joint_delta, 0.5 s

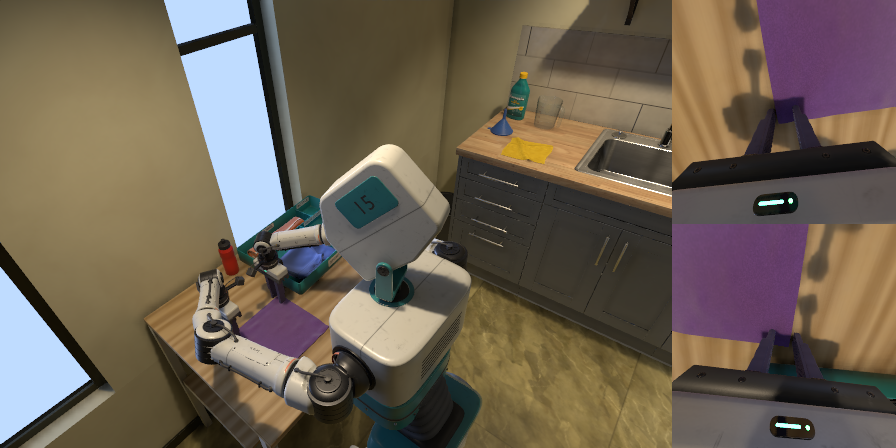R joints 86 -4 -104 33 -80 81 -54, 597 -40 15, -3 0 -100, 100 0 -3, 33. L joints 90 17 -110 53 105 -77 -55, 589 171 14, -6 -1 -100, -100 -4 6, 33. Torso joints 329. Base. Camera -289 524 1132, 55 -56 -62, -75 -66 -7

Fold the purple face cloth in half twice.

R499508498521498495512488 L500506497518494506512488 B500500500
